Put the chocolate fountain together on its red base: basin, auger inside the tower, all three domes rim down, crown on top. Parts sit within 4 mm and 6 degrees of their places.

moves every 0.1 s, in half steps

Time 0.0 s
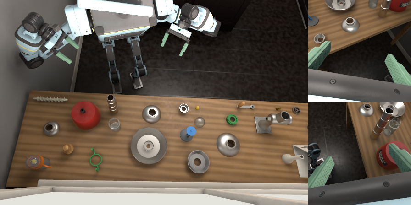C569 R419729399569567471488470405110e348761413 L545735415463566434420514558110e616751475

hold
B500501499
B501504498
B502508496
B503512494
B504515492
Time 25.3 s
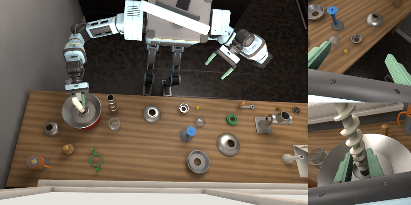C569 R424763338516536408401500483028e411762462 L602735385445566448442514580110e688752419

R500500500
hold
hold
hold
hold
hold
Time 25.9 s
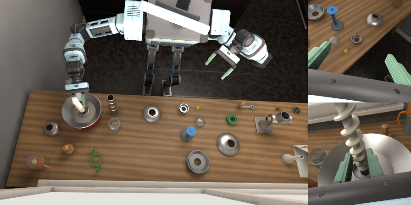C569 R424763338516537409401500483028e411762462 L602735384445566448442514580110e688752419

R500500500500498500517
hold
R500500500500500500500
hold
hold
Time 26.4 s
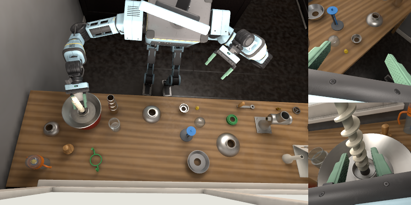C569 R424763338516537409402500482045e411762462 L602735384445566448442514580110e688752419

hold
hold
hold
hold
R497492516500498500500
R496484532500496500500
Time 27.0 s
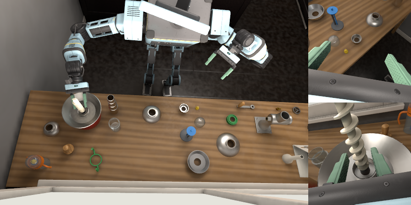C569 R424762339517537409402500482045e411763463 L602735384445566448442514580110e688752419

R497484538502488500500
R500484533504478501500
R503486525504470501500
R506488521502466500500
R511490518504464503500
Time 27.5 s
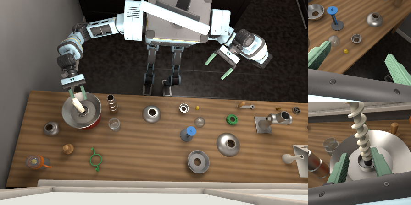C569 R425758347535539415408500462045e412765465 L602735384445566448442514580110e688752419

R515490517504462503503
R517488515506462503500
R521488516507462505500
R527484517509464508500
R534480516509468508507
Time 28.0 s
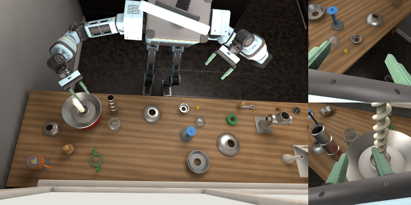C569 R430755352560546434426500432048e409756459 L602735384445566448442514580110e688752419

R539474517510476510500
R543472518512482512509
R555464520514494515500
R567456521514504515500
R570458519512512514500
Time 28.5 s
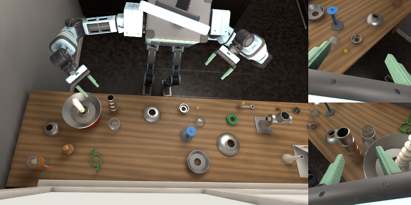C569 R444746356561560448435500424064e408745456 L602735384445566448442514580110e688752419

R563470510510514510500
R546490502507508507500
R529504495505500505500
R513506494504498503500
hold
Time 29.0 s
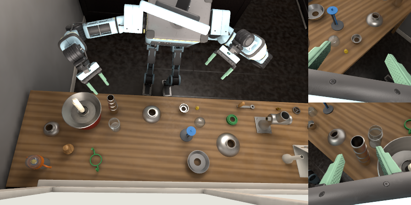C569 R455743357554567448431500428064e409747449 L602735384445566448442514580110e688752419

hold
hold
R512514492
R523528484
R531538477
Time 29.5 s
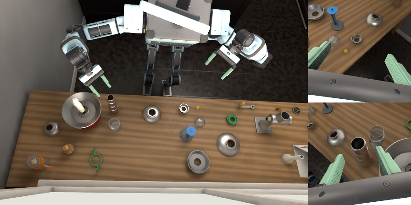C569 R458746355554567448431500428064e410749447 L602735384445566448442514580110e688752419

R531540475
R531540475
R527538476
R522530482
R515520486
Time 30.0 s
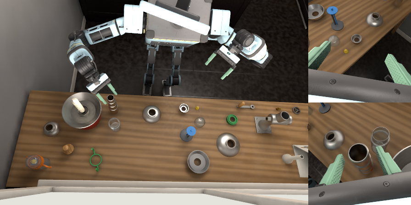C569 R465756349554567449431500428064e412755442 L602735384445566448442514580110e688752419

R507510493
R502504498
hold
R500500500500500500460
hold
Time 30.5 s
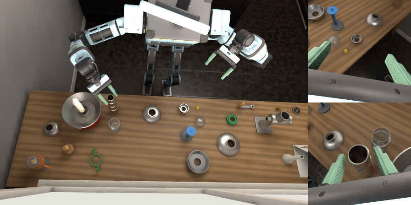C569 R466757348554567448431500428050e413756441 L602735384445566448442514580110e688752419

hold
hold
hold
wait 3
R500476500500502500500
R498450500
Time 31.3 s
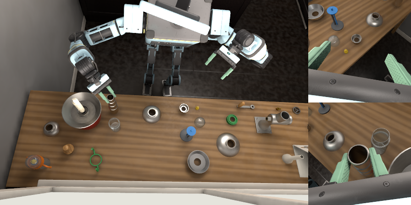C569 R466754348553567448430500428038e413756440 L602735384445566448442514580110e688752419

R498422498
R499402494498502500500
R496390489498504500500
R493390484498506500500
R488394479498508500500
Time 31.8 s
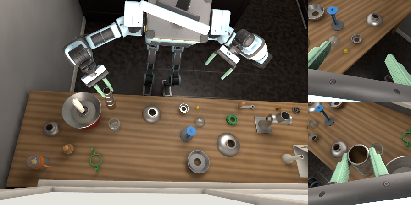C569 R464727345551567447428500431038e418748426 L602735384445566448442514580110e688752419

R482392476498512498500
R475394471498518498500
R469398468498524500500
R463400469498528500500
R455400469498532500500
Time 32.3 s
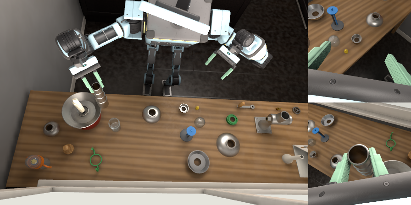C569 R456700338540567437416500446038e426731413 L602735384445566448442514580110e688752419

R447404470498536500500
R440408475498538500500
R432412483498538500500
R424418492498538500500
R416432505498536500500
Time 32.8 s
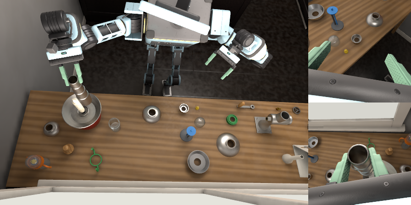C569 R439676333517567428403500477038e435708411 L602735384445566448442514580110e688752419

R414450517500534500500
R425480519500530500500
R448510515498526500500
R468528506498518500500
R485528503500510500500
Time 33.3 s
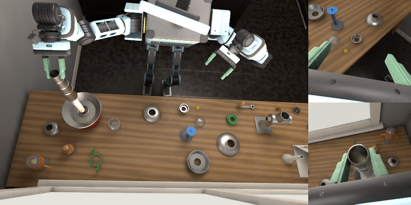C569 R424676337500567425400500500038e432705415 L602735384445566448442514580110e688752419

R498516502
hold
hold
hold
R500510498
R501522496
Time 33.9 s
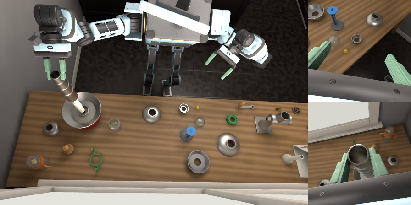C569 R424678337499567426400500500038e431708416 L602735384445566448442514580110e688752419

R499530496
R500532498
R500540502
R500548502
R500556500
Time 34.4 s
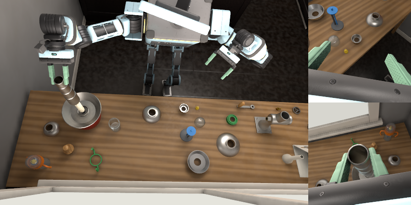C569 R424688336499567425400500501038e425718418 L602735384445566448442514580110e688752419

R500560500
R500562500
R500562502
R502562500
R500562500
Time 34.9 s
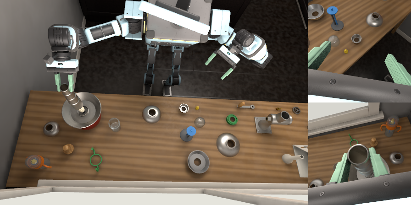C569 R424705336500566425400500501038e418730424 L602735384445566448442514580110e688752419

R500564500
R500564502
R500564502
R500560502
R500552500
